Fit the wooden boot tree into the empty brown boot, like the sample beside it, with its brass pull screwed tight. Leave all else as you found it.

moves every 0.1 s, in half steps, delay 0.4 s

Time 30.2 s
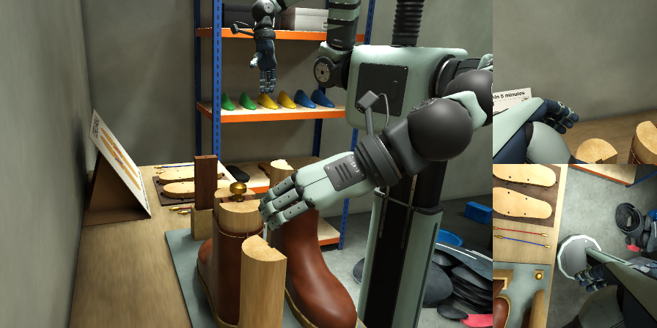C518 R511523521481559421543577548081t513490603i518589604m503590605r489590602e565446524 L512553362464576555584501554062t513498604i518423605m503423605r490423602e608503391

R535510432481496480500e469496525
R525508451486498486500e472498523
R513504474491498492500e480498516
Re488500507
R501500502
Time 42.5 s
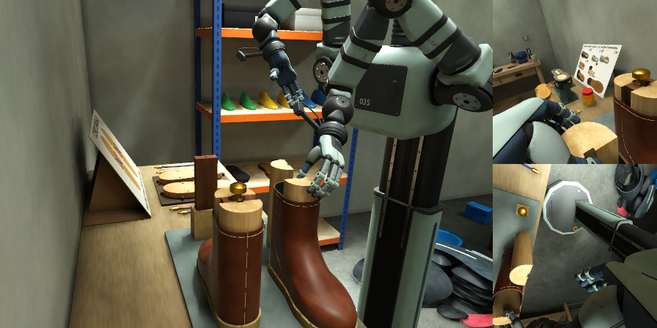C518 R524527495500541409560573533081t513490603i518589604m503590605r489590602e557445531 L531565425444580478473507596054t513494604i518428605m503428606r489429603e570473450

hold
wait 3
R500500500498492501500 L508478504t500502500i500498500m500498500r500498500
R497500500495482504500 L513456510500502500500
R493500501492472506500 L515442519497508497500r500499500
R490502500491468508500 L515440524495516491500e544450516
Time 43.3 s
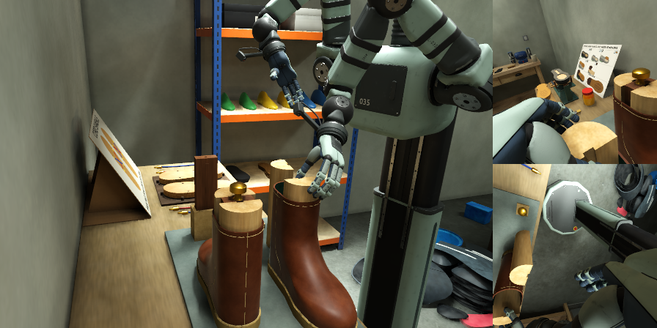C518 R524527495500541409560573533081t513490603i518589604m503590605r489590602e558445531 L531565425444580478473507596058t513496604i518425605m503425606r489424602e570473450

R489502499488464507500 L510448525493524485500e544454516
R490502498486464509500e453508525 L506460526490528482500
R489502496485464510500e456510528 L502468524489532480500
R489500496484464508500 L500470528491532479500
R490502498484466508500 L498472530492532481500
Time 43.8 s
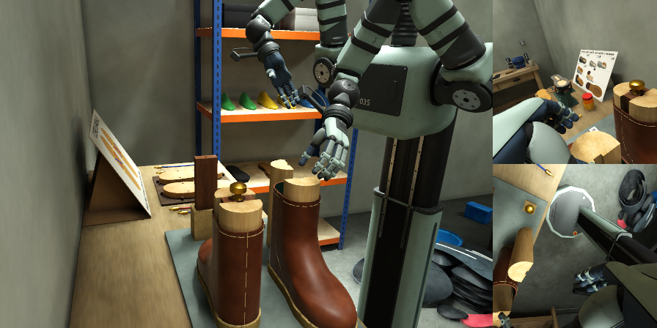C518 R522528495517537409549577540081t513490603i518589604m503590605r489590602e549447532 L533553429445582481481511598062t513498604i518424605m503423606r489423602e580461453

R490502498482466507500e456514523 L498476533490532482500
R490502498481466508500e456516525 L497478534490532482500
R490500498481466508500e459518516 L493480536489532480500
R490502498479468509500e463520518 L492484538489532480500
R491502495478468508500e462520520 L492488538489532480500
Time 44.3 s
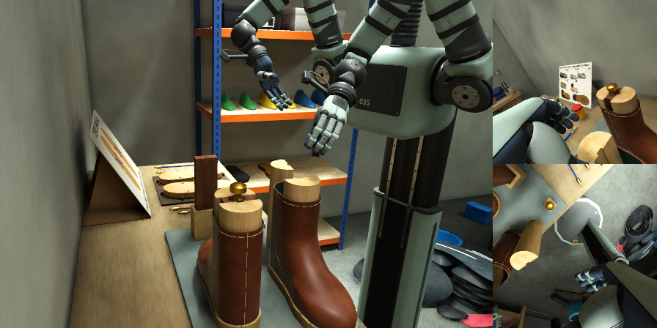C518 R520528494545526415529586542081t513490603i518589604m503590605r489590602e538450537 L533545437456589488513520597062t513498604i518424605m503423606r489423602e588455454

R491502495478468508500 L490492539492532481500
R491500495476470509500e465522513 L489492537492532481500
R493500495476470509500e467524519 L489496537490534482500
R493500495476470509500 L488500539489534480500e494506492
R493500495475470507500 L489502540489532480500e485508491
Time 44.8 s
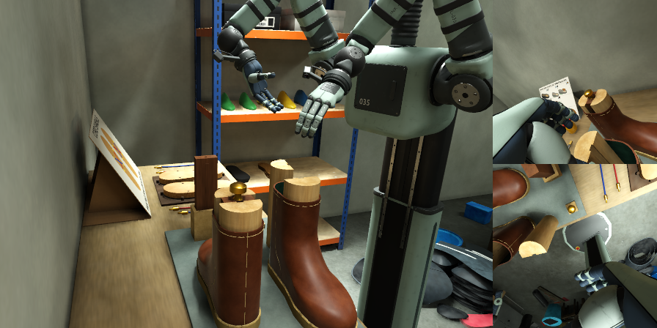C518 R517528494568515428511594531081t513490603i518589604m503590605r489590602e528455542 L531542447470595489544524587062t513498604i518424605m503423606r489423602e592452455

R492502496474472509500e467526517 L488504539489532480500
R491502495474472509500e470526517 L486508537490532482500
R493500495474474509500e472526510 L486512537492532481500
R495500497472474510500e473526512 L489514534492532481500
R495500494472474510500 L490518532489532480500
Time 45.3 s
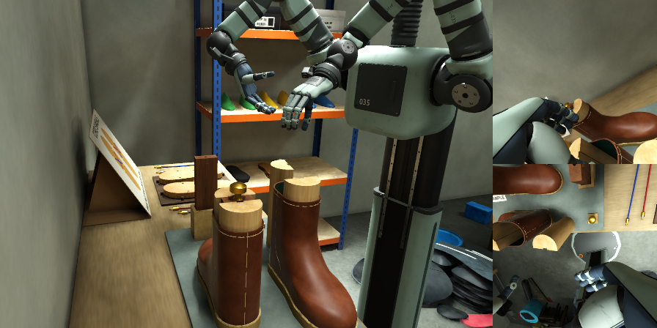C518 R515528493584508446499599513081t513490603i518589604m503590605r489590602e521459544 L528541456482598488569521569062t513498604i518424605m503423606r489423602e592453454

R495500494472474510500e475528510 L488524530489532480500
R493500495472476510500e476526515 L489528527490532482500
R493500495469476510500 L491530520490532482500
R495500497469476510500 L494532515492528484500
R496498495470476511500e481524508 L498536507494518489500
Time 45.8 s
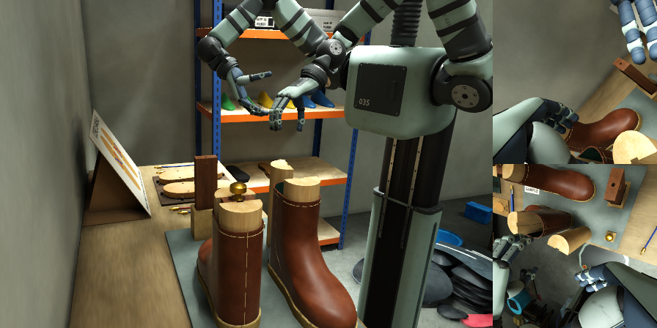C518 R512529492595504469490598484081t513490603i518589604m503590605r489590602e513467548 L524546466497598481590510542062t513498604i518424605m503423606r489423602e587456456

R496498495469478512500 L500536500498510494500
R496498495469480512500 L503522497
R495498497469480512500e484526505 L504508499
R495498497469480512500
R497498497469480512500
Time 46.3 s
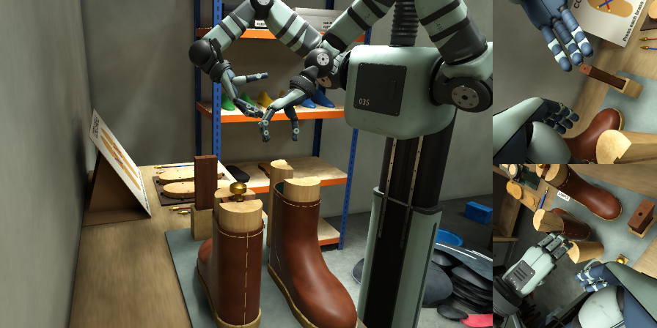C518 R510529492599508489488589456081t513490603i518589604m503590605r489590602e509472550 L521555470506596474598499519062t513498604i518424605m503423606r489423602e581460457

R496498495467480514500e488518504
R496498495469480515500
R496498498469482515500
R496498498469484515500e492514509
R496498498467484517500
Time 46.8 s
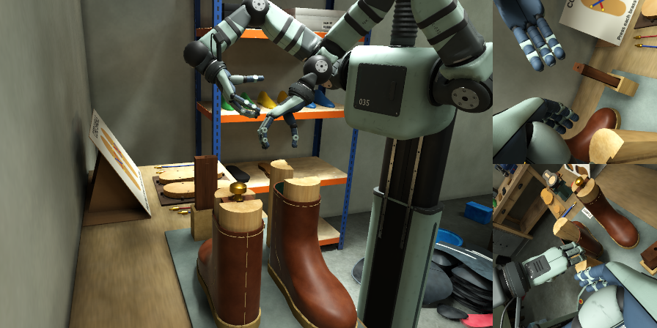C518 R508529492598518505490571430081t513490603i518589604m503590605r489590602e506477550 L521557470506596474598499518062t513498604i518424605m503423606r489423602e580461457

R497496497467484517500
R497498497468484518500e495506504
R497498497468484518500
R497496500468486518500
R497496500470486520500e501500507
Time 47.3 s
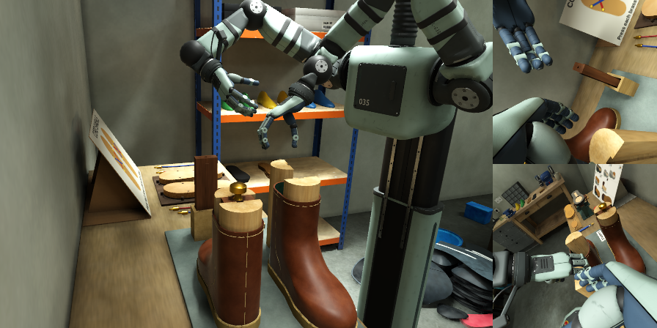C518 R505529491593535513495546411081t513490603i518589604m503590605r489590602e505479551 L521557470506596474598499519062t513498604i518424605m503423606r489423602e580461457

R497496500469486522500
R499498498468488521500
R499498498469488522500e504496505
R497496500472490520500
R500496500483494514500
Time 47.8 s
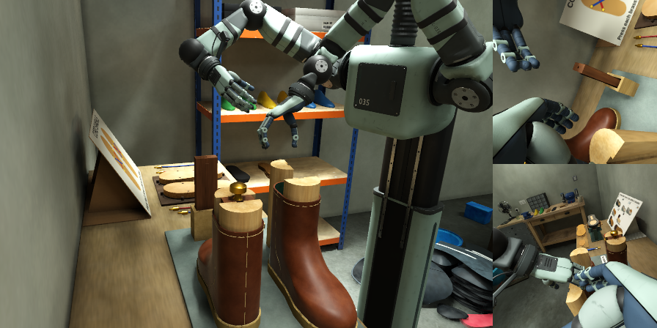C518 R503529491584554512503518402081t513490603i518589604m503590605r489590602e505477553 L521557470506596474598499519062t513498604i518424605m503423606r489423602e580461457

Re498500507
R504500499
R503500500500500500500
hold
R504498499498500501500
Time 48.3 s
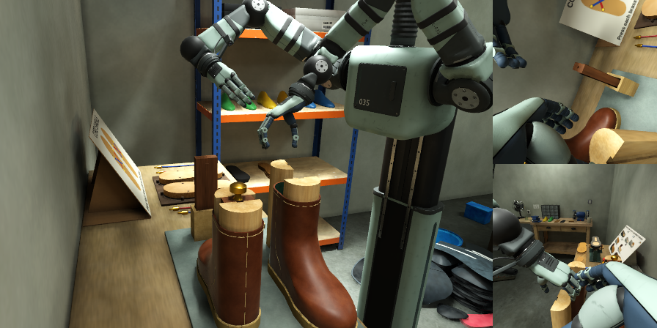C518 R501530491573568506510497401081t513490603i518589604m503590605r489590602e507475554 L521557470506596474598499519062t513498604i518424605m503423606r489423602e580461457

R503498500488496510500
R500498500478492521500
R497496500472490526500
R497496500470490527500
R498498501473492527500e512486508
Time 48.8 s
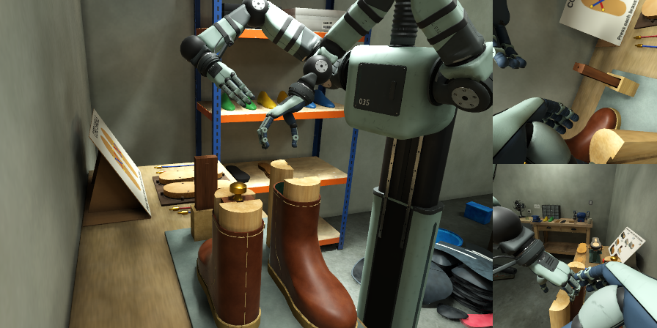C518 R501530490572569505511496401081t513490603i518589604m503590605r489590602e507475554 L521557470506596474598499519062t513498604i518424605m503423606r489423602e580461457

R498498501474492529500
R498498501476492530500
R499498498476492530500
R499498498477494532500
R498500501477494532500
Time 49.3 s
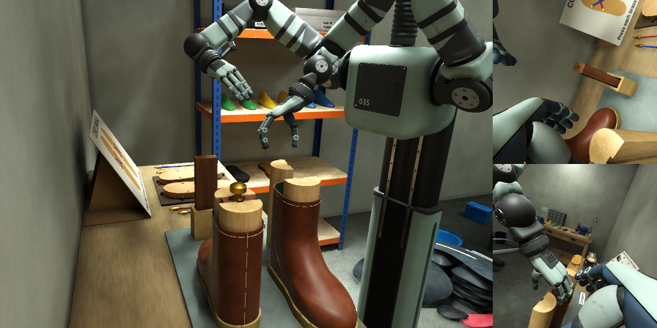C518 R499530490555583491522475406081t513490603i518589604m503590605r489590602e511470555 L521557470506596474598499519062t513498604i518424605m503423606r489423602e580461457

R498498501478494533500
R498500501479494535500
R497500500481494536500
R499500498482496535500
R499500498485496535500
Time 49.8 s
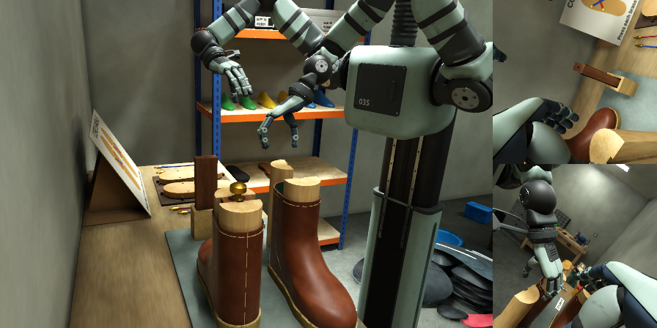C518 R496530490531592474537464414081t513490603i518589604m503590605r489590602e516464553 L521557470506596474598499519062t513498604i518424605m503423606r489423602e580461457

R500500500486496537500
R500500500488496539500
R499500498489496537500
R497500500490498539500
R497502500493498539500
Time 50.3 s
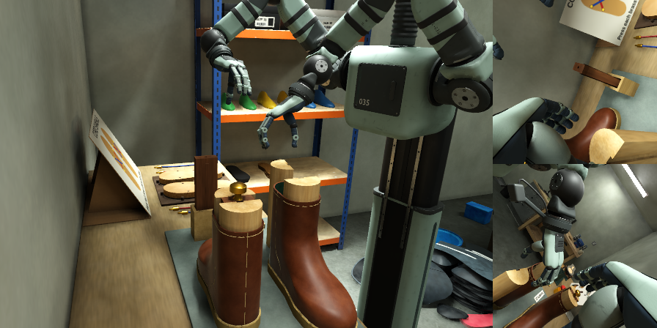C518 R494530489505592461551464422081t513490603i518589604m503590605r489590602e521459551 L521557470506596474598499519062t513498604i518424605m503423606r489423602e580461457

R499502498494498541500
R499502498496496539500e525486467
R499502498499496540500
R497502497502498540500
R497502497502498540500
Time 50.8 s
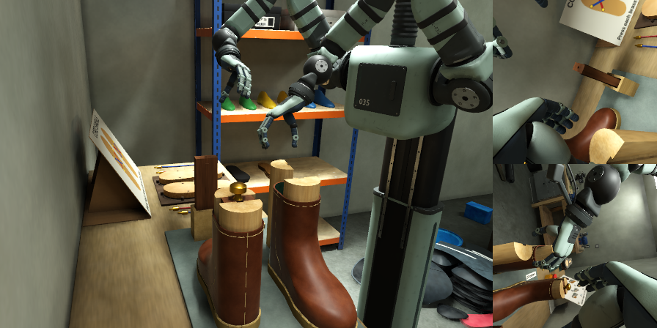C518 R491531489472583452565479427081t513490603i518589604m503590605r489590602e530453546 L521557470506596474598499519062t513498604i518424605m503423606r489423602e580461457

R499502498502498537500
R497502500504498530500
R500500500506498523500
R502500499503500513500
R502498499501500504500
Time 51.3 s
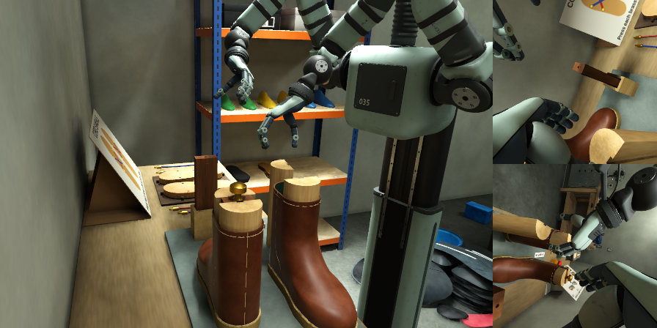C518 R489531489446568450570503429081t513490603i518589604m503590605r489590602e537450538 L521557470506596474598499519062t513498604i518424605m503423606r489423602e580461457

hold
hold
hold
hold
R506498498
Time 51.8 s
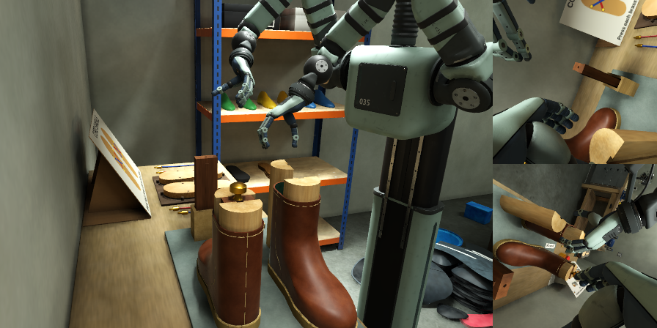C518 R488531489437561451569515430081t513490603i518589604m503590605r489590602e540449536 L521557470506596474598499519062t513498604i518424605m503423606r489423602e580461457

R509498495
hold
hold
hold
L503516495
L504534489e475526485
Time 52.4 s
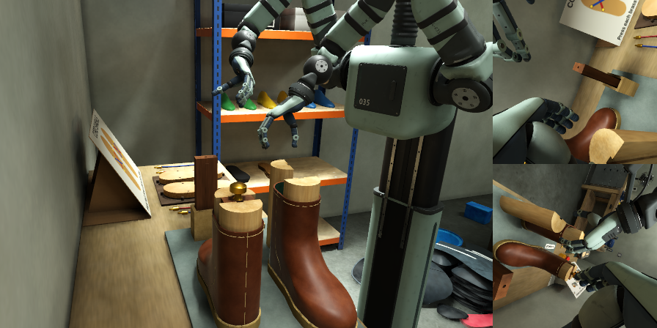C518 R489531488438561451570515430081t513490603i518589604m503590605r489590602e540449536 L521557470506596474598499519062t513498604i518424605m503423606r489423602e580461457

L506548485500500503500e464538475
L506552482t500497500i500501500m500502500r500502500e464540478
R503498497 L506548485t500494500i500505500m500505500r500505500e468540480
L505540491r500505500e472538479
L505522493i500505500m500505500r500504500e483526483
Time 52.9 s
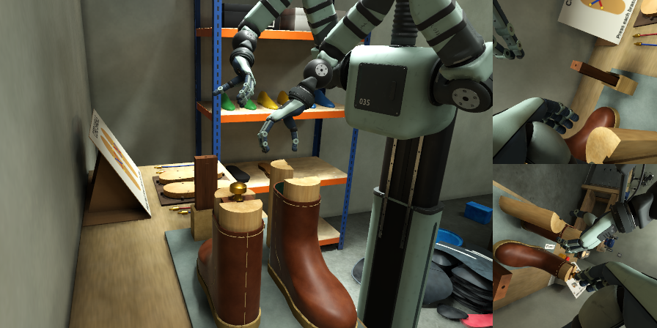C518 R489531488438561451570515430081t513490603i518589604m503590605r489590602e540449536 L522561469506596474598499519062t513498604i518424605m503423606r489423602e576465454

Lt500493500i500503500m500502500
Lt500499500i500501500
Lt500495500i500503500m500502500r500503500
Lt501486498i500509499m500506499r500507500
Lt500498500i500503500m500503500r500503500
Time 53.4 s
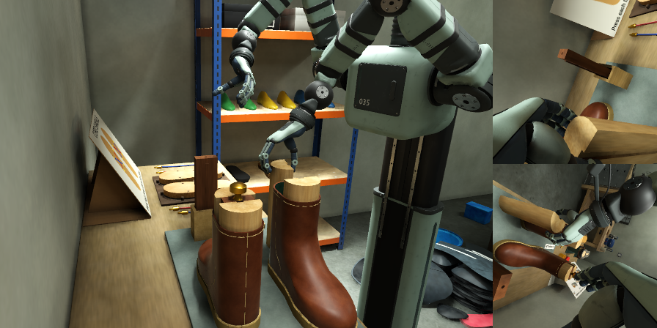C518 R489531488438561451570515430081t513490603i518589604m503590605r489590602e540449536 L522571466505596474598500519051t513492604i518429605m503429606r489428602e571472450

Lt499498500m500505500r500504500
Lt499503500m500505500r500505500
hold
Lt500496500i500503500m500501500r500504500
Lt501483497i499509499m501503499
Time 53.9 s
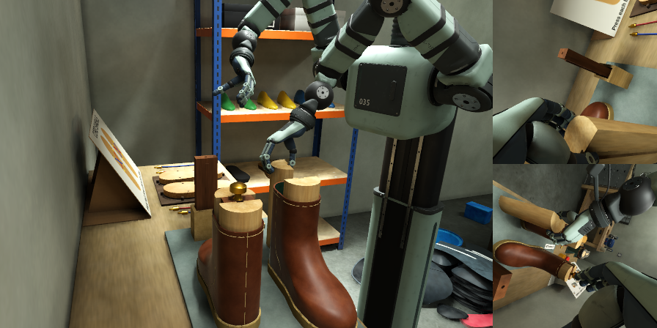C518 R489531488438561451570515430081t513490603i518589604m503590605r489590602e540449536 L522571466505596474598500518039t513484604i518433605m503433605r490433602e571472450

Lt502472493i499515497m501507498
Lt502471491i499517496m500510497
Lt502471490i500519495m500513496r500502500
Li500520495r500505499
hold
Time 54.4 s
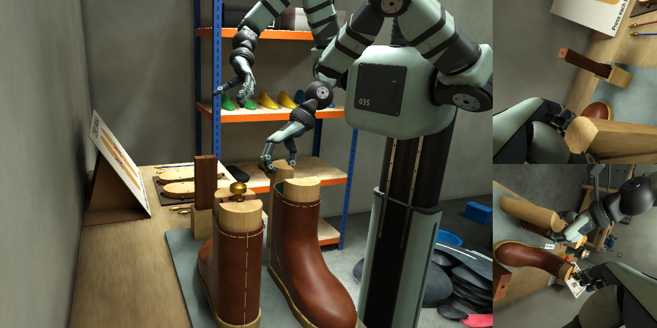C518 R489531488438561451570515430081t513490603i518589604m503590605r489590602e540449536 L522571466505596474598500518035t513483604i518435605m503436605r490439602e571472450

Lt503471490i499519496r500505499
hold
L503496500
L503478500
L503454500
L503424500
L506406501500506500500
L506410501500520500500t500470489m501511497
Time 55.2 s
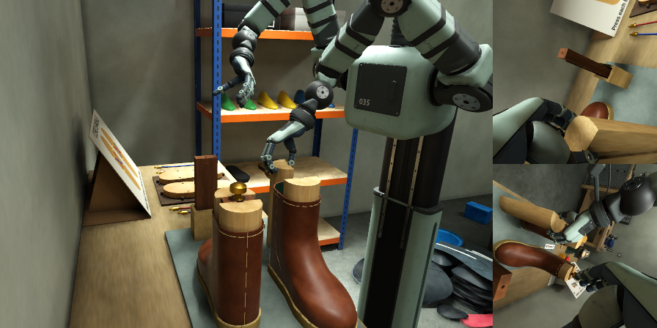C518 R489531488438561451570515430081t513490603i518589604m503590605r489590602e540449536 L522571466505596474598499518033t514482604i518436605m503437605r489442602e571472450

L506426501500532500500
L504436499500538500500
L503436497502540499500
L504436499502538499500e546492439
L506436501501538502500e544496443
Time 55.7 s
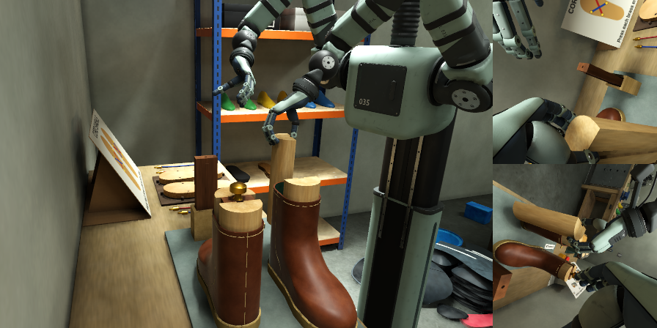C518 R489531488438561451570515430081t513490603i518589604m503590605r489590602e540449536 L522552466503596474600500509033t514482605i518436605m503437605r489442602e582462446

L506438501501538502500e543498452
L506436501500540500500
L504436499500540500500
L505436493500538500500
L506438488500538500500
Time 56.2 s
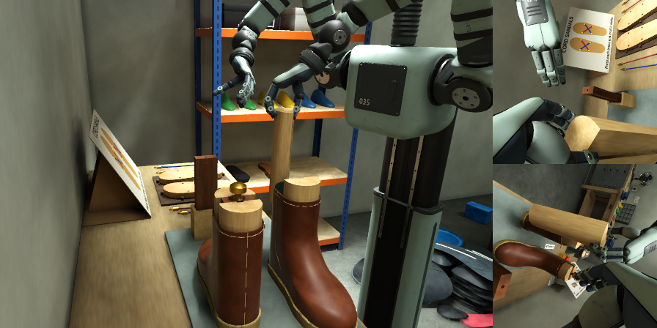C518 R489531488438561451570515430081t513490603i518589604m503590605r489590602e540449536 L522535465493597476596500471033t514482605i518436605m504437605r489442602e597457430

L507440484502538499500
L507442477502538499500
L509446470500538500500
L510454461500540500500
L509462454500540500500
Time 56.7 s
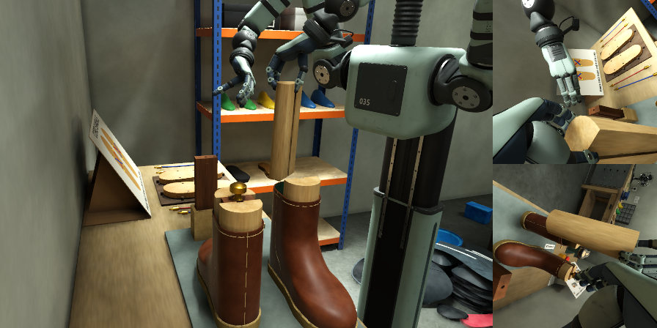C518 R489531488438561451570515430081t513490603i518589604m503590605r489590602e540449536 L523519463485597480580500439033t514482605i518436605m504437605r489442602e607458421

L511472447500538500500
L511480444500538500500
L511490444500536500500
L509498448500534500500
L507506458500524500500
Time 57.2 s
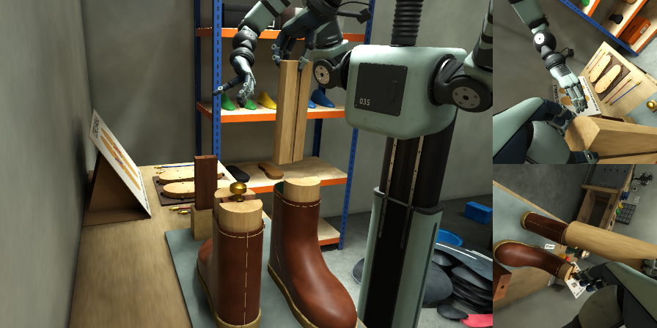C518 R489531488438561451570515430081t513490603i518589604m503590605r489590602e540449536 L524508453479597487553500415033t514482605i518436605m504437605r489442602e613461415

L507510471500514500500t499470489r501503500
L506516485
L505520496
L503520503
L503514503
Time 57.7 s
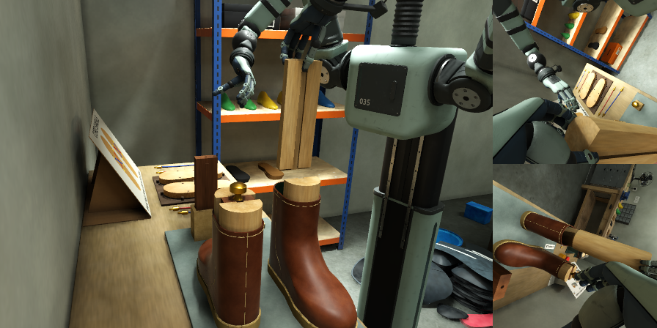C518 R489531488438561451570515430081t513490603i518589604m503590605r489590602e540449536 L525509440477597493530500405033t513482605i518436605m504437605r489442602e613464411

hold
hold
hold
hold
hold
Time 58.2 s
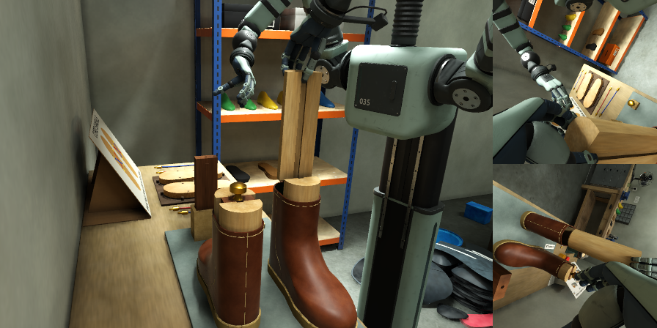C518 R489531488438561451570515430081t513490603i518589604m503590605r489590602e540449536 L526514440477597493530500405033t512482604i519436605m504437605r489441603e613465410

L503496503
Lt502470489r501504499e490506498
L503498503
hold
hold
L503500503499496498500
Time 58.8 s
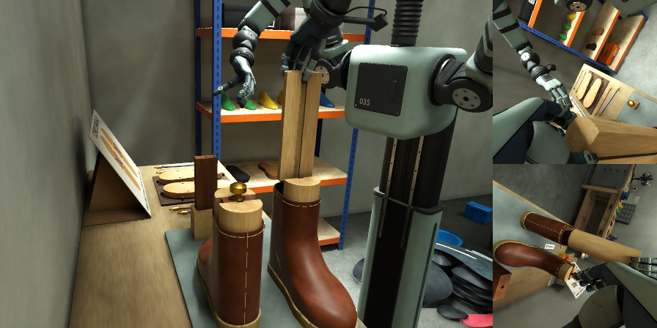C518 R489531488438561451570515430081t513490603i518589604m503590605r489590602e540449536 L526514440477597493530500405033t512482604i519436605m504437605r489441603e613465410

L503508503499494498500
L501514504499494498500
L501516502500494500500
L501516502
L504518502500500500500
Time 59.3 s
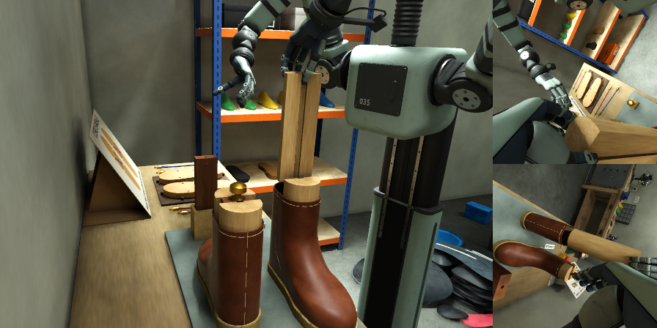C518 R489531488438561451570515430081t513490603i518589604m503590605r489590602e540449536 L525515440478597492532499405033t512482604i519436605m504437605r490441602e612466409

L504518502
L504516502
hold
hold
L501496502
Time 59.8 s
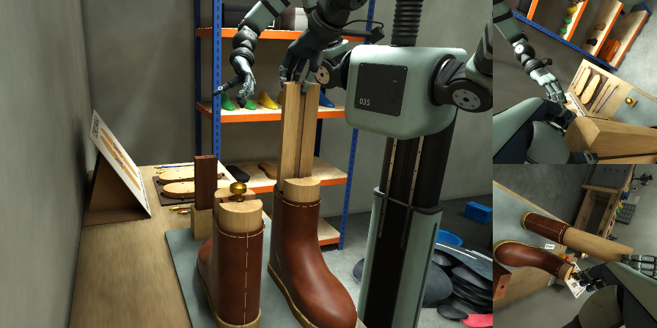C518 R489531488438561451570515430081t513490603i518589604m503590605r489590602e540449536 L525520440478597491534499406033t512482604i519436605m504437605r490442602e612467408

hold
L503500503
L504516502
L503540500t503470489m500511497
L503566500
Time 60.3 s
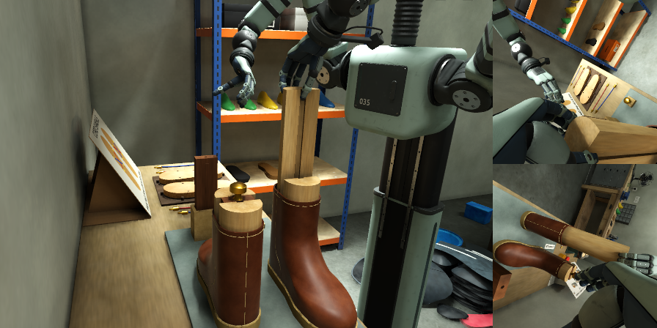C518 R489531488438561451570515430081t513490603i518589604m503590605r489590602e540449536 L525522440478597491534499406033t512482604i519436605m504437605r490442602e612468408

L501586502500498500500
L500594503
L501592504
L501588507501500502500e472546482
L502584509
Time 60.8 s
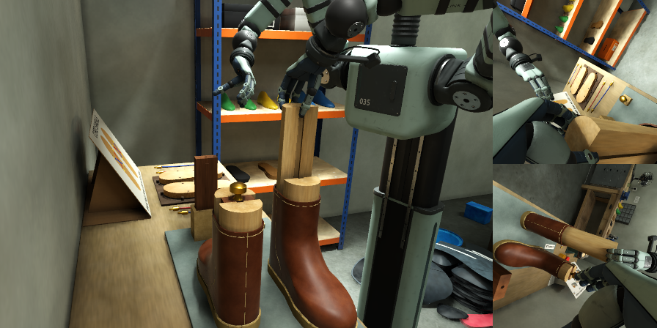C518 R489531488438561451570515430081t513490603i518589604m503590605r489590602e540449536 L525535440479597491534499406033t514482604i519436606m503437605r490442602e610472405

L501572507504500502500
L501558507505500503500
L502542506
L502528506500500500500
L501512504
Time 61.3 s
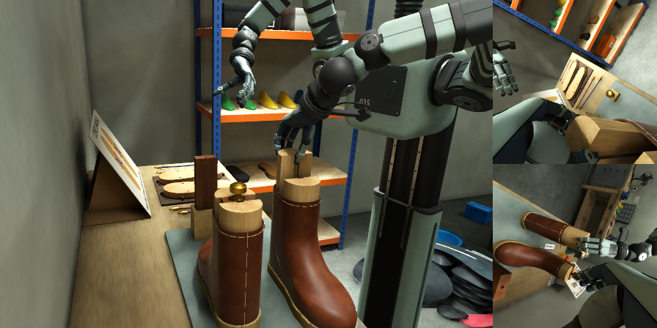C518 R489531488438561451570515430081t513490603i518589604m503590605r489590602e540449536 L525559441478597493535501406033t514482604i519436606m503437605r490442602e603483400

hold
hold
hold
L501500502t500484496i499509498m500505498r500502500
Lt500501500i500501500m500501500r500501500
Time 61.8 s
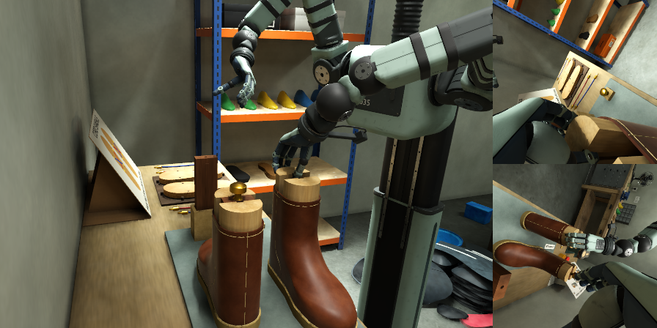C518 R489531488438561451570515430081t513490603i518589604m503590605r489590602e540449536 L525566442478597493535502406033t514483604i519436606m503437606r490442602e601486400

Li500499500m500499500r500499500
hold
Lt500499500i500499500m500499500r500498500
Lt500500499i500499500m500498500r500498500
Lt500504500i500495500m500495500r500495500
Lt499507500i499494500m500494500r500491500
Lt499506500i499496500m500497500
Lt499502500i499500500
Lt500502500i500498500m500498500r500496499
Lt500501500i500499499
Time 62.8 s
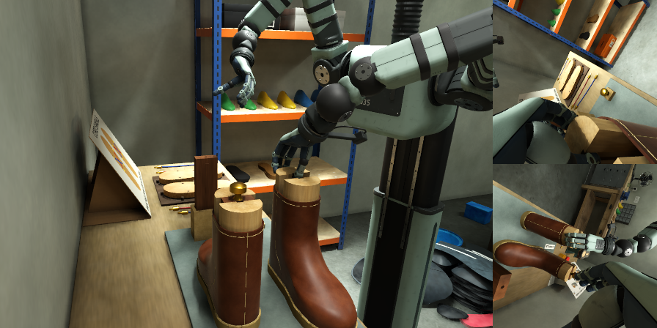C518 R489531488438561451570515430081t513490603i518589604m503590605r489590602e540449536 L524566442477597494535502406043t514487604i519432606m503433606r490437603e601487400

hold
Li500501500r500499500
hold
hold
hold
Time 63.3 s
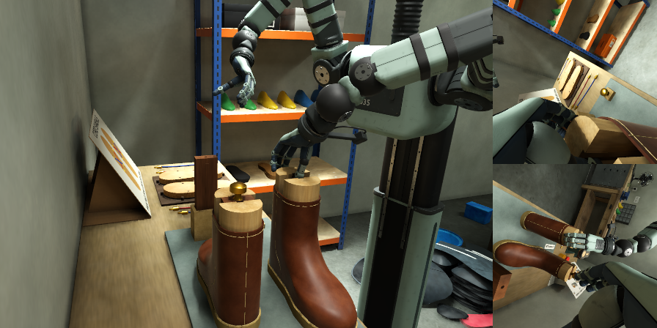C518 R489531488438561451570515430081t513490603i518589604m503590605r489590602e540449536 L524566442478597494535502406051t513492604i518429605m503429606r490429602e601487400

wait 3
R507516502503500495500 L504478499
R515538503508502488500 L507454496498500501500
R524562504515502480500 L514430486497502505500
R531580503518502475500 L520418471495502509500
R535590505520504471500 L523424443491504518500e566480490
R535594505523504468500 L524444419488506523500
R535596502523502468500 L524468403486506524500
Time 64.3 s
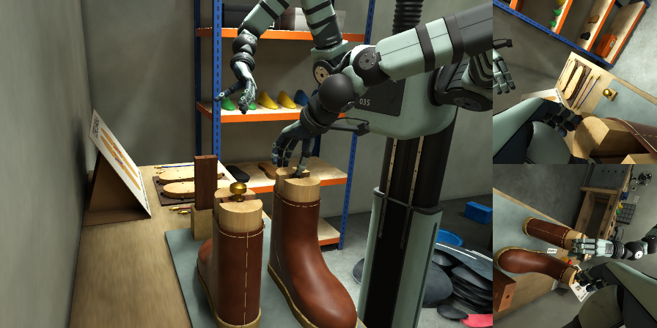C518 R491539488442568455570513430081t513490603i518589604m503590605r489590602e537451533 L526558441476597493534502406051t513492604i518429605m503429606r490428602e605482400

R534598503523502468500 L522488397486506524500
R532598505522504469500 L519504394487506526500
R531598506522504469500 L518510395487506526500
R529598504523504468500 L519512400488504523500
R528598506523502468500 L518510408486504521500
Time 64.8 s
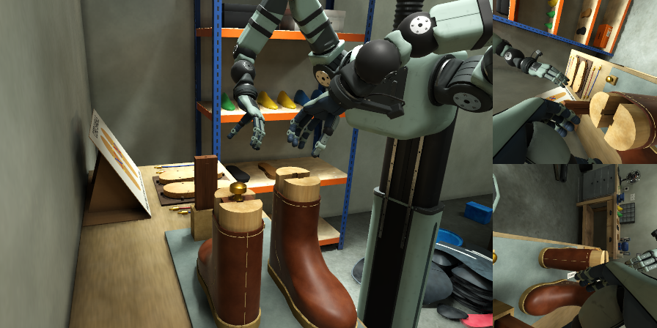C518 R500565490464589473571508430081t513490603i518589604m503590605r489590602e525462523 L531545419457589485530498405051t513492604i518429605m503429606r490428602e624481396

R522598505523502471500 L515504426488504517500
R517592505520502474500 L509498451492502512500e512520493
R511574504512502483500 L505496478e503514495
R507552505506502492500 L502498496500500503500e500506497
R504526505
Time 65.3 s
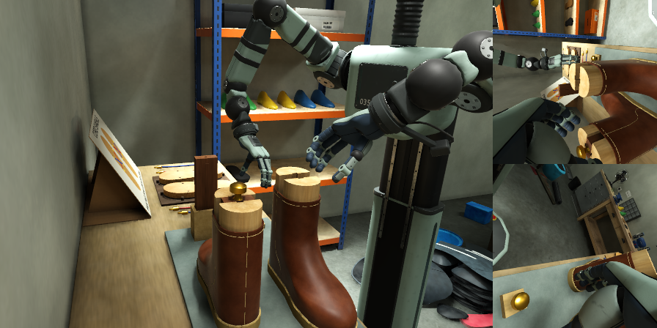C518 R508592491490599494571502429081t513490603i518589604m503590605r489590602e513482514 L534548393439576478526494404051t513492604i518429605m503429606r490428602e634487393

hold
hold
hold
hold
hold
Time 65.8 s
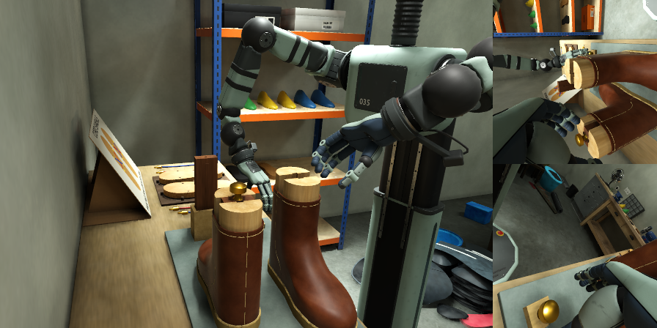C518 R510604491499600500570501428081t513490603i518589604m503590605r489590602e508494512 L535547390437574478526493404051t513492604i518429605m503429606r490428602e636489393

R500500503
R498500504 L501498504
hold
hold
R500498503
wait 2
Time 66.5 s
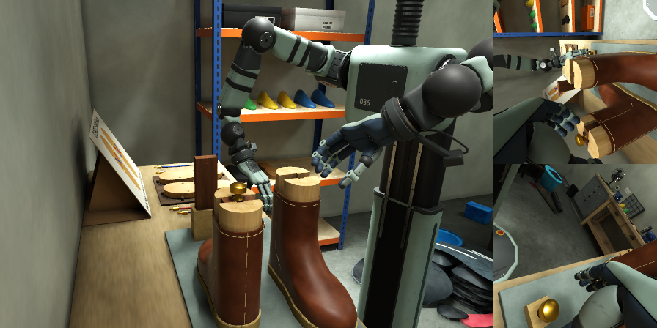C518 R510604491498600500570501428081t513490603i518589604m503590605r489590602e508494512 L534547390437574478526493404051t513492604i518429605m503429606r490428602e635489393

Rr500496501
Ri501500500m501500500r500476499
Ri502500500r501450481
Rm502500500r502451459
Rr502472456
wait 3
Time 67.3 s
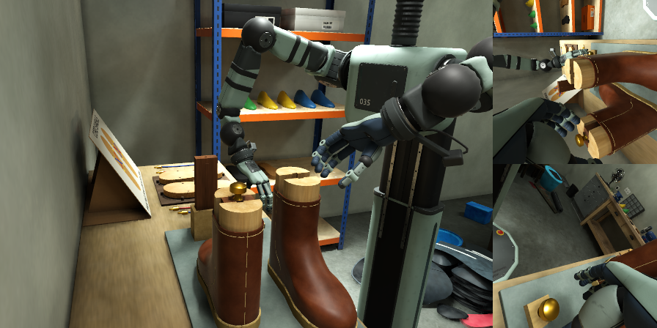C518 R509604491498600500570501428081t513490603i519589604m504590605r490550593e508494513 L534547390437574478526493404051t513492604i518429605m503429606r490428602e635489393

R501504502t500503501i500495501m500497500
R501506502t500506501i500491501m500494500
R501510502499500498500t500509501i500489501m500491500
R500512500t500510500i500489500m500490500
R500512500t500510500i500490500m500489500
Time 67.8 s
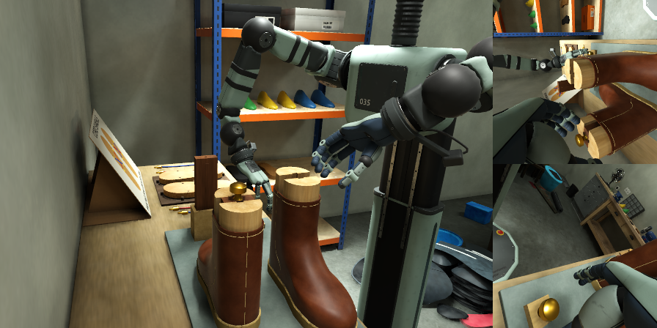C518 R509604491498600500570501428081t513489603i520589604m505590605r491534556e508494513 L534547390437574478526493404051t513492604i518429605m503429606r490428602e635489393

R500512500t500511500i500490500m500489500
R501512502t500511500i500496500m500489500
R501512502t500505500i500496500m500495500
R501512502t500504500i500496500m500495500
R501510502t500503500i500498500m500498500
